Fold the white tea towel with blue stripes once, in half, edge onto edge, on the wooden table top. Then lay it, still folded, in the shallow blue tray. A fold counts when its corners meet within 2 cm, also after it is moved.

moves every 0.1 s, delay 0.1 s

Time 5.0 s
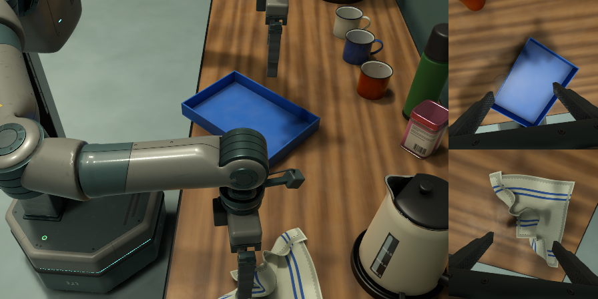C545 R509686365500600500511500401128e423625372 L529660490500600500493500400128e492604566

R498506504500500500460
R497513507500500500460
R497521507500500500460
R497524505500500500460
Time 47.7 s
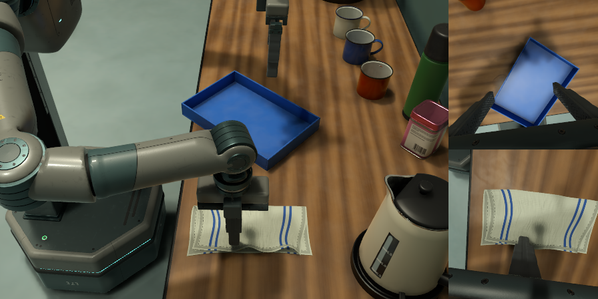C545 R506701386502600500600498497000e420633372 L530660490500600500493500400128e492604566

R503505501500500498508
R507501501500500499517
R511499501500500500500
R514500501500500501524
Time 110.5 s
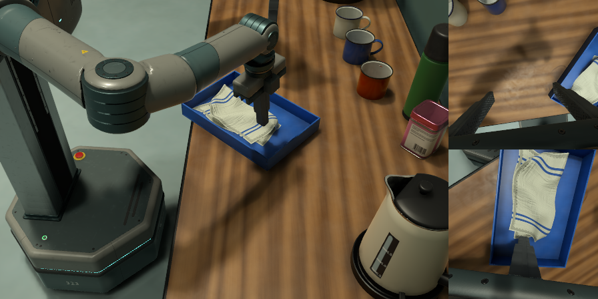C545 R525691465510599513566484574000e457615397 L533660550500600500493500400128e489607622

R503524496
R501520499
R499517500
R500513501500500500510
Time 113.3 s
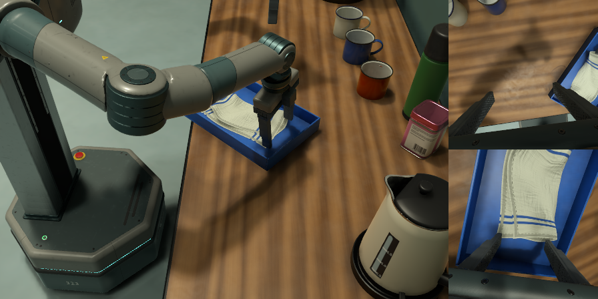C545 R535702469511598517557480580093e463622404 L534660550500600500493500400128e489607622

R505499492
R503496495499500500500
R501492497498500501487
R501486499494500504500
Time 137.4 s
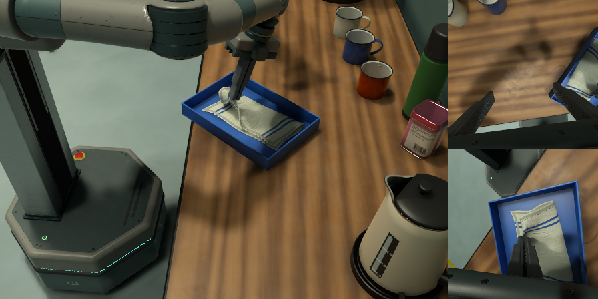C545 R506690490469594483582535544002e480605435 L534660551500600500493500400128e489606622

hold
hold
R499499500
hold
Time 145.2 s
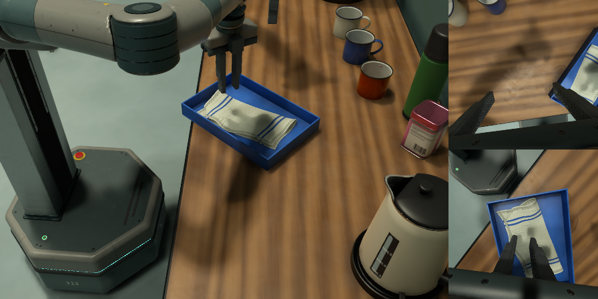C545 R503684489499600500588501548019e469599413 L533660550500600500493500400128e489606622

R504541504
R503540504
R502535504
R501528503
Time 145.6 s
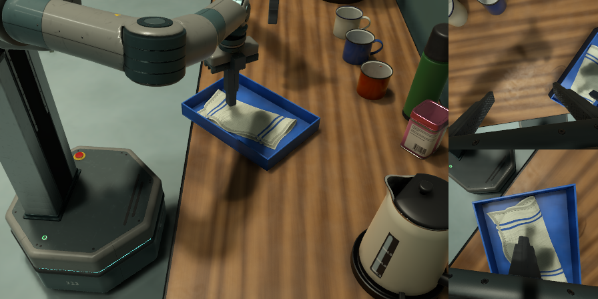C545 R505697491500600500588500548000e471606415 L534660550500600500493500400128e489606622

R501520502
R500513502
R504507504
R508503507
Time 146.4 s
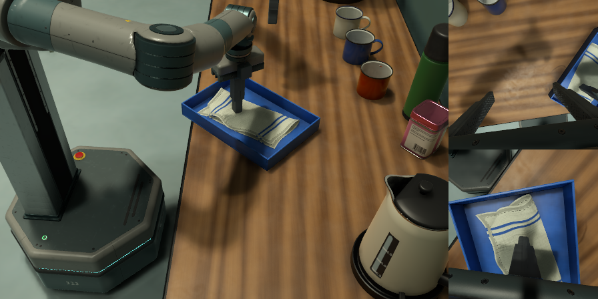C545 R509704495500600500588500548000e474612420 L534660551500600500493500400128e489606622

R509493508e506496512 Le501501497
R504487504
R496475499502500496500
R489467494504500493530
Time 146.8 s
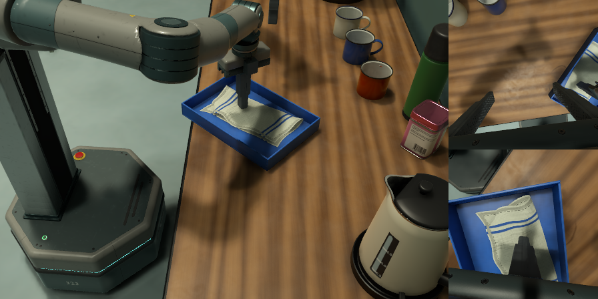C545 R512703497500600500588500547000e476611424 L534660551500600500493500400128e489606622

R481469489507500488500
R475477485508500484500
R470484484510500482500
R469487484510500481500
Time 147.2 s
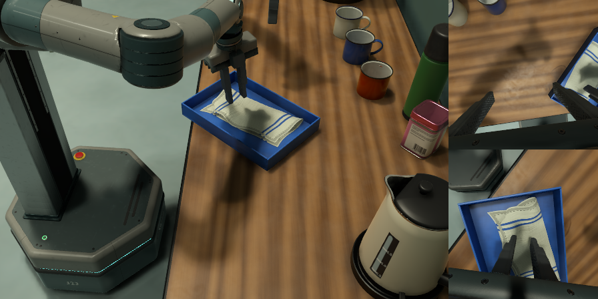C545 R507693494514599507587485547030e470606414 L533660551500600500493500400128e489606622

R472489486509500484500
R477491490508500487500
R485494494505500492500
hold
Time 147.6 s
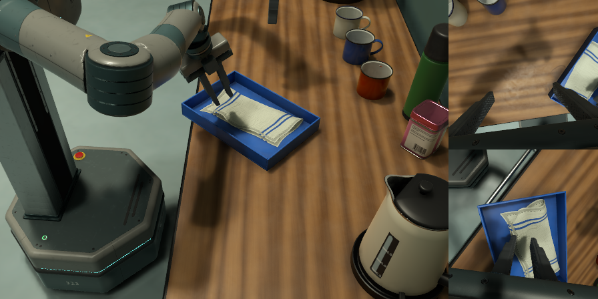C545 R499690489531594517583465544030e459608399 L533660550500600500493500400128e489606622

hold
hold
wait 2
R499504500501494499500
R498509499502489497500
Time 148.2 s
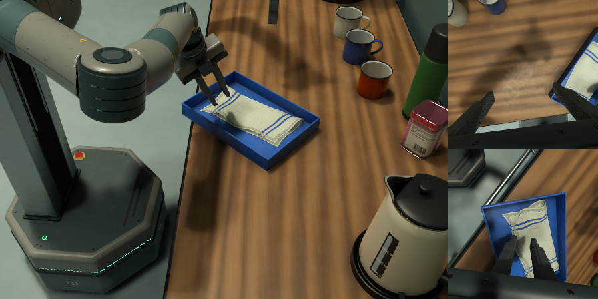C545 R498690489533593518582463544030e457609396 L534660550500600500493500400128e489606622

R498513498503484496500e486508486
R497515497503483495500e485510486
R496515498503482496500
R496515498503483496500
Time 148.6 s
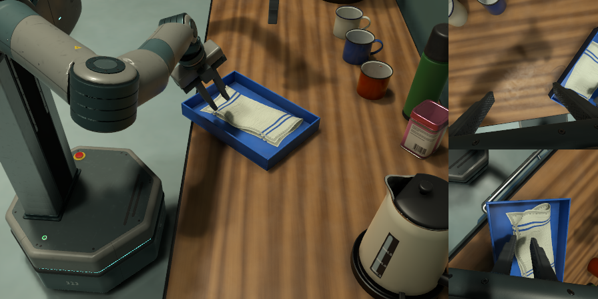C545 R497693488533591524575460552030e453611392 L534660550500600500493500400128e489606622

R497512499503485496500
R498510499502488497500
R500510502
R502511504501496499500
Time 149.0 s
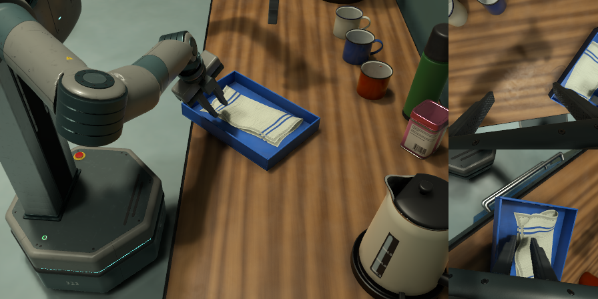C545 R497698487532589533562455563030e449614388 L534660550500600500493500400128e489606622

R504509506
R505506507
R505502507
R505500507
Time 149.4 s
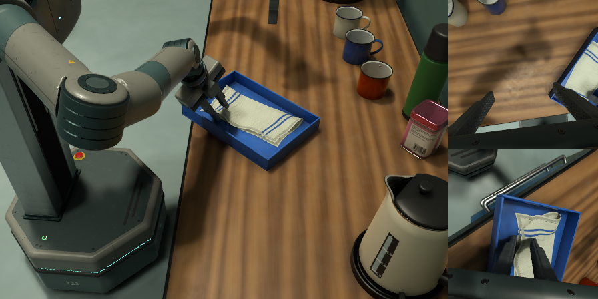C545 R498701489531588535559453566030e449616389 L534660550500600500493500400128e489606622

R504497506
R504495505501500498500
R504492504503500497500
R504490504505500495500
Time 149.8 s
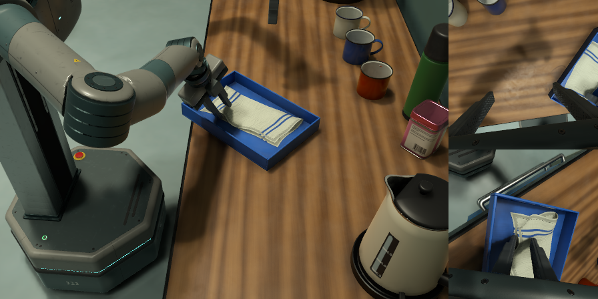C545 R500701491531588535558453566030e451616390 L534660550500600500493500400128e489606622

R504488504507501494500
R504486504509500492500
R504486504509500492500
R503486503509500492500
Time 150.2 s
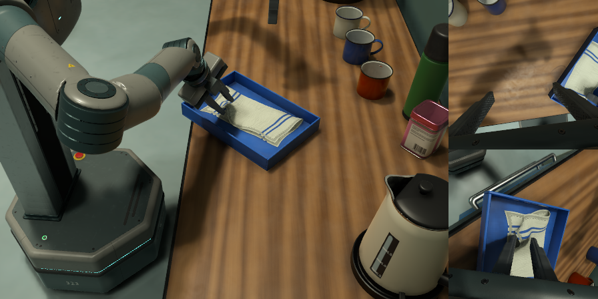C545 R501698492536584541556445562030e448618388 L534660550500600500493500400128e489606622

R502489503507500494500
hold
hold
hold
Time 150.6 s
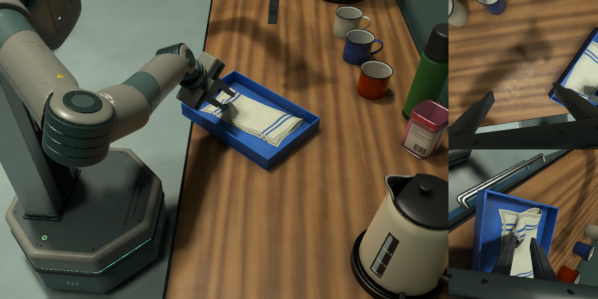C545 R502695492542577548552436557030e443621384 L533660550500600500493500400128e489606622

hold
hold
R500502501503500497500
R500504501505500494500e490513494
R501506502507500493500
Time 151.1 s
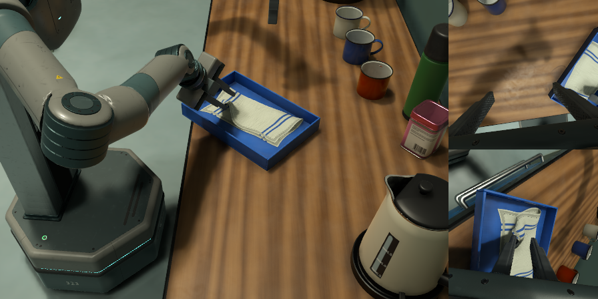C545 R502694493543576549551435557030e443621384 L534660550500600500493500400128e489606622

R502506504507500493500
R503505506507500494500
R504503506505500495500
R503501505
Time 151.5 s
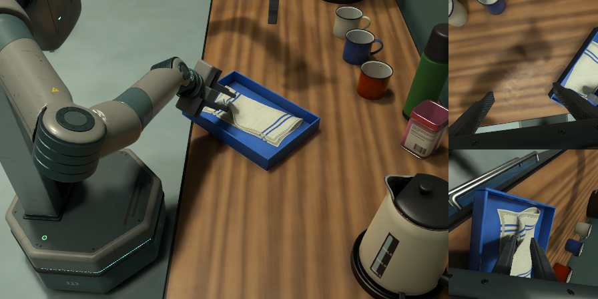C545 R503697493548569554546428551030e439627382 L533660550500600500493500400128e489606622

R502500503502500498500
hold
hold
hold
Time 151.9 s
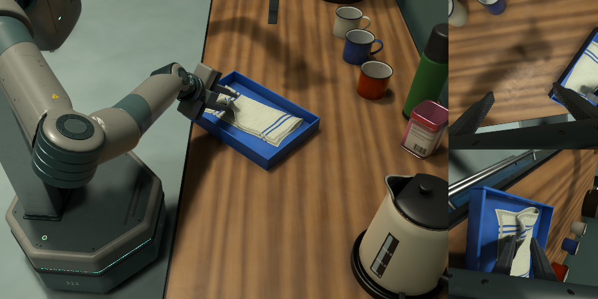C545 R504697494550566556544425549030e438630381 L534660550500600500493500400128e489606622

hold
hold
hold
R499498502
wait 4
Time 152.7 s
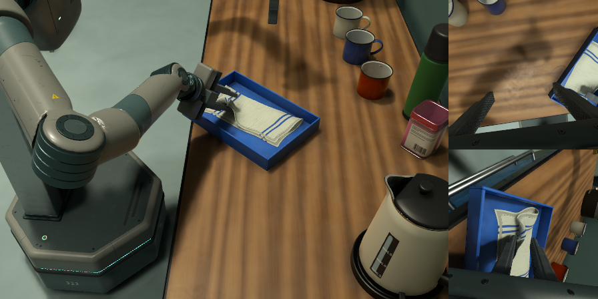C545 R504697495550566557544425549030e438630382 L534660550500600500493500400128e489606622

R499496501500500499500
R499493500501500498500
R500489500502500498500
R500486500502500498500
R500484500502500498500
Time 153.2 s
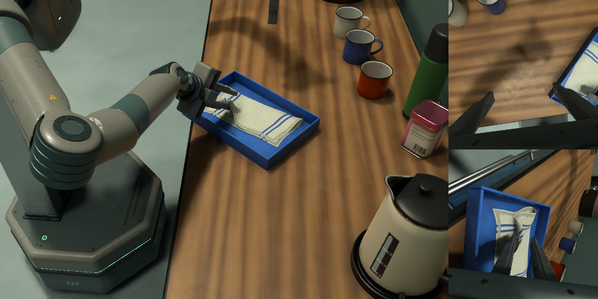C545 R504695495551564557543423548030e437630381 L534660550500600500493500400128e489606622

R501484500502500498500
R501485500
R501487501
R500491501
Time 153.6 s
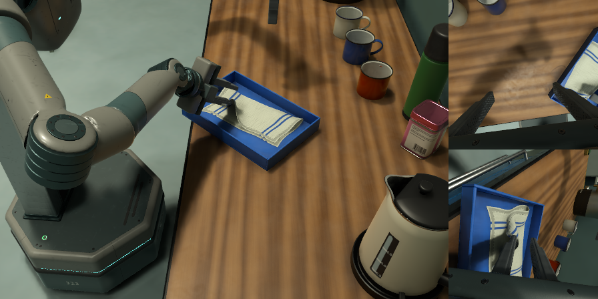C545 R505690494552562559541422546030e436629380 L534660550500600500493500400128e489606622

hold
hold
hold
hold
R499495502497504505520
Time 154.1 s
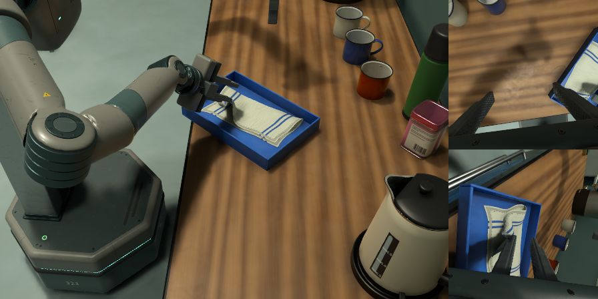C545 R505689494552562559541422546030e436628380 L534660550500600500493500400128e489606622

R499491503494507510500e524479514
R498488504491510515500
R497489504489512518500
R496491504488512519500
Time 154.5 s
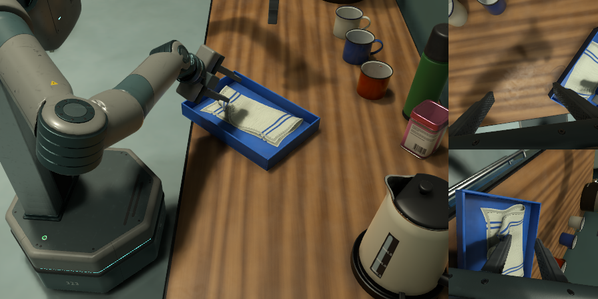C545 R505687495549571551553429547050e441623382 L534660550500600500493500400128e489606622

R496492504487513520500
R496494503487513520500
R496496503487513520500
R496498504487513520500
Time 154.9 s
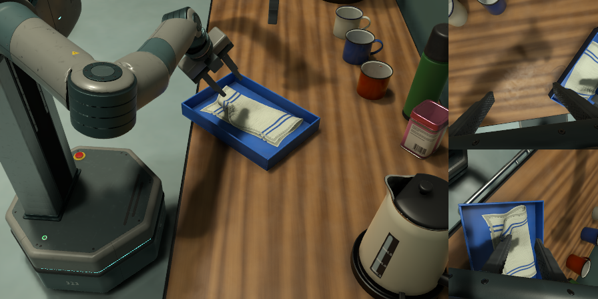C545 R504685496538586534573450547050e453613392 L534660550500600500493500400128e489606622

R496500504487513519500e534477540
R496502504487513519500e532480541
R496503503488512519500e529484541
R496503503488512519500
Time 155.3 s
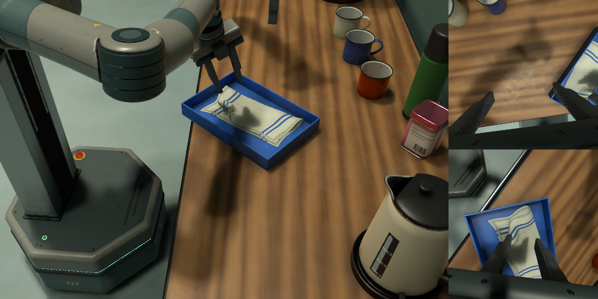C545 R503685497522596516588474540050e464605404 L534660550500600500493500400128e489606622

R497501503489511518500
R497500503491510515500
R497498503493508511500
hold
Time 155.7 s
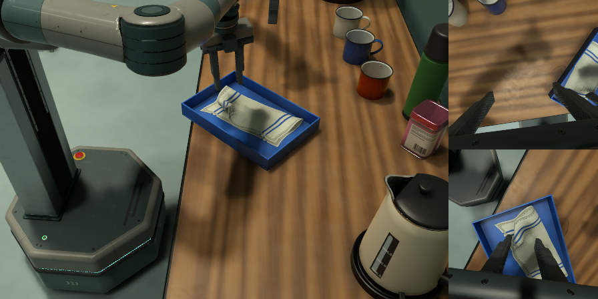C545 R503686498504600503595496531050e471601416 L534660551500600500493500400128e489606622

R498498501498502503500
hold
hold
hold
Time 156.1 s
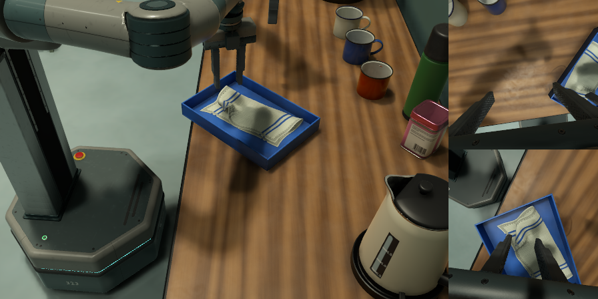C545 R502685498500600500596500528050e473601420 L534660551500600500493500400128e489606622

hold
hold
hold
R499500499
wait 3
R497511499500499500496
R494524498500498500500
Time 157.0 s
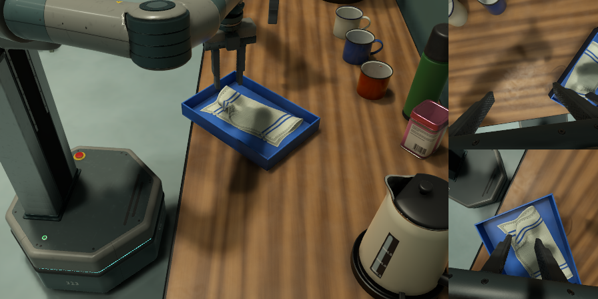C545 R502686498500600500596500529050e473601420 L534660551500600500493500400128e489606622

R492535497500497500500
R493538496500496500500
R494533496
R494526498500497500500
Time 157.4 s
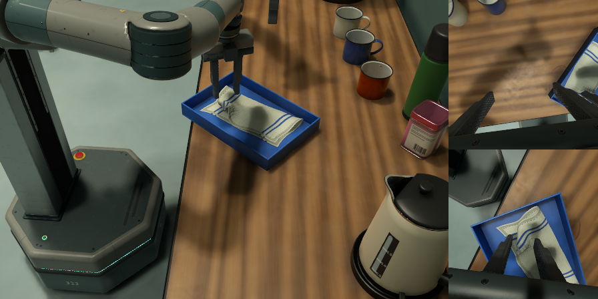C545 R501693497499600500595500531046e473607419 L534660551500600500493500400128e489606622

R496516499
hold
hold
R499500500500500499488
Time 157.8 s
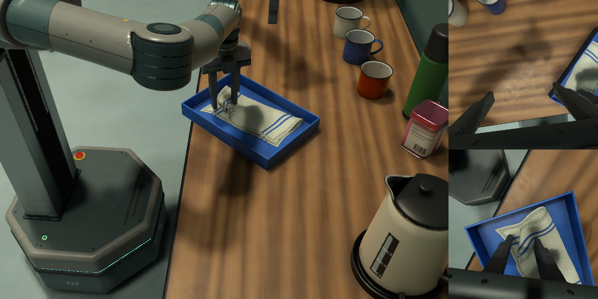C545 R500701497499600500594501534046e473611419 L534660550500600500493500400128e489606622

Re501497502
hold
hold
hold
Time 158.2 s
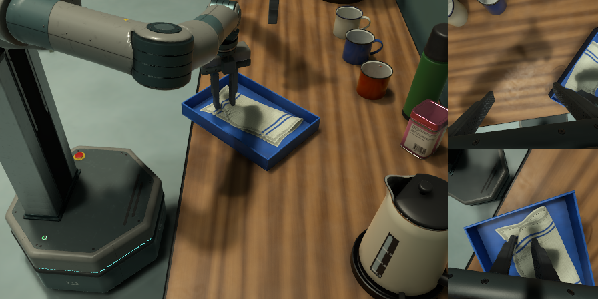C545 R500702497500600500594500534034e473610419 L534660550500600500493500400128e489605622

hold
R499499500500500500487
hold
hold
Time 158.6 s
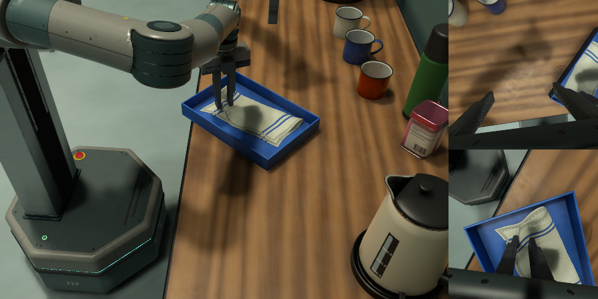C545 R500702497500600500594500534023e474610419 L534660551500600500493500400128e489605622

hold
R499499500500500500490
R499499500500500500490
R499499500500500500497
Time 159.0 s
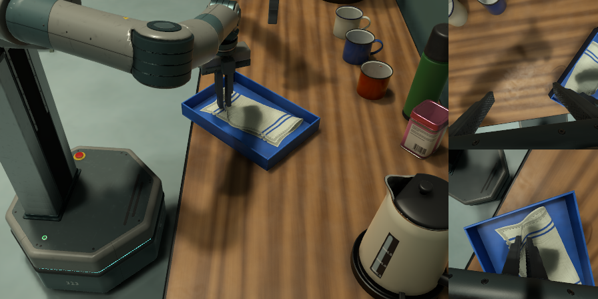C545 R500702497500600500594500534011e474610419 L534660551500600500493500400128e489605622

hold
R499499500500500500503
hold
R499499500500500500492
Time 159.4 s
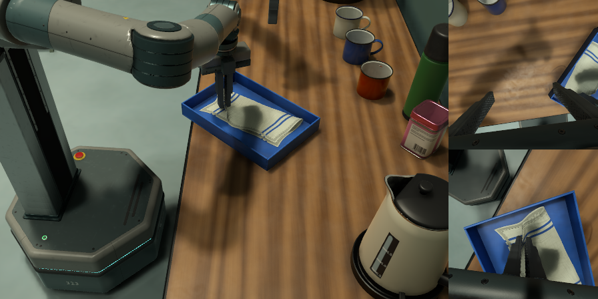C545 R500702497500600500594500534008e474610419 L534660551500600500493500400128e489605622

hold
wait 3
R499498500
R499495500
R499491500
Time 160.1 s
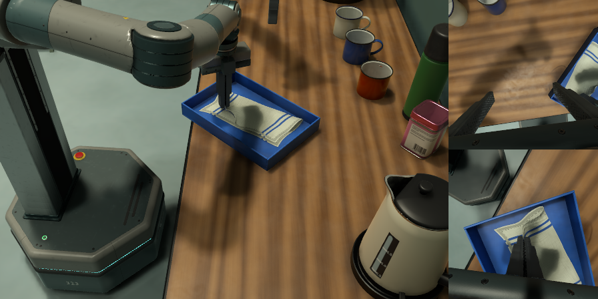C545 R500702497500600500594500534003e474610419 L534660551500600500493500400128e489605622

R499486500
R499482500
R499482500
R499485500
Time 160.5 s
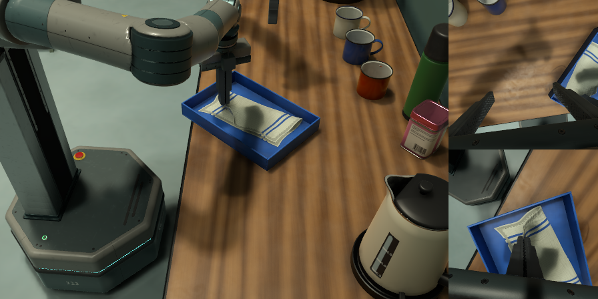C545 R500698497500600500594500534003e473608419 L534660550500600500493500400128e489605622

R499490500
hold
hold
hold
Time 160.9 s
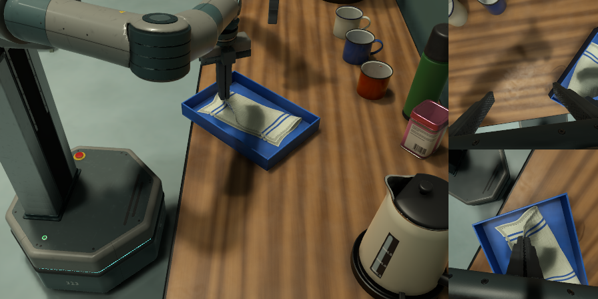C545 R500695496500600500594500534003e473606419 L534660551500600500493500400128e489605622

hold
R499504500
R499508500
R498512500
R497513500
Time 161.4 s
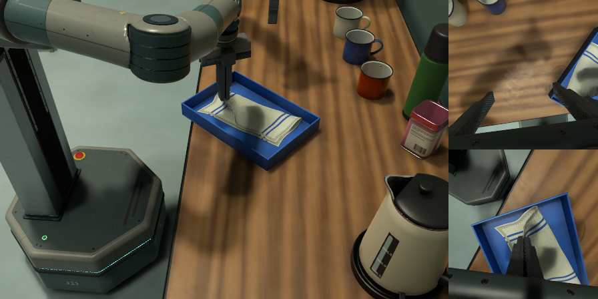C545 R500696496500600500594500534003e473607419 L534660551500600500493500400128e489605622

R497512500
R497510500
hold
hold
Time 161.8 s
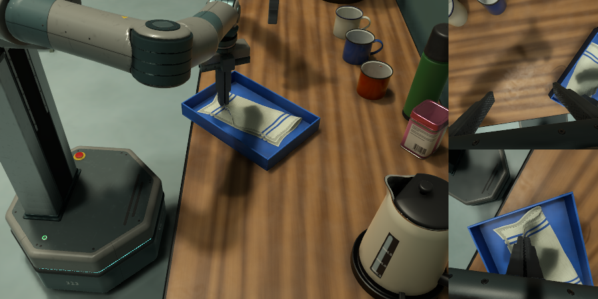C545 R499700496500600500594500534003e473609419 L534660550500600500493500400128e489605622

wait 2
R499500500
R499501500500500500518
R500502500
R501501500
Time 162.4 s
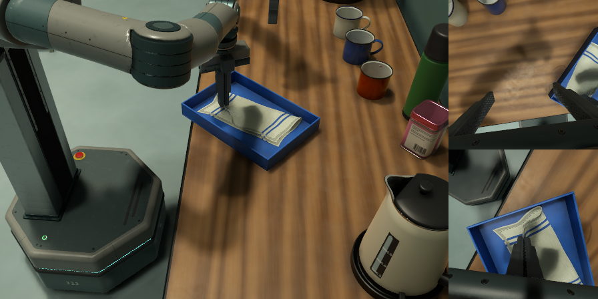C545 R499701496500600500594500534014e473610419 L534660551500600500493500400128e489605622

R502500501
hold
R501499501
hold
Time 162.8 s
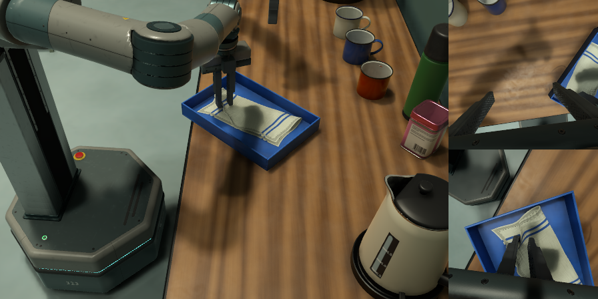C545 R500701497500600500594500534021e473610419 L534660551500600500493500400128e489605622

hold
hold
R501500495500500500504
R503500489500500500506
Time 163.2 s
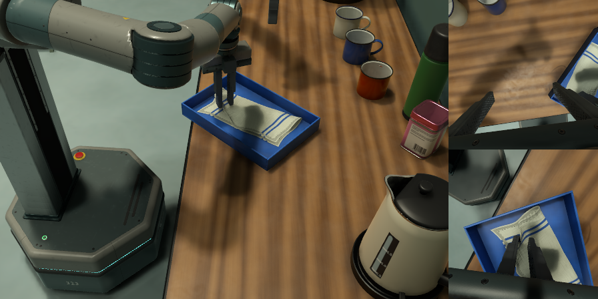C545 R500701497500600500594500534021e474610419 L534660551500600500493500400128e489605622

R505500481
R507500477
R508500475
R508502476
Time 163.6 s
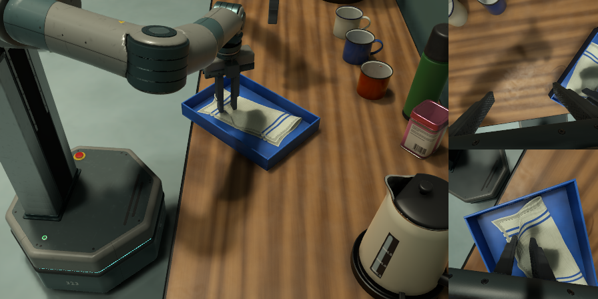C545 R502701491500600500594500534027e472610416 L534660550500600500493500400128e489605622

R507503480
R506503485
R504502491
hold
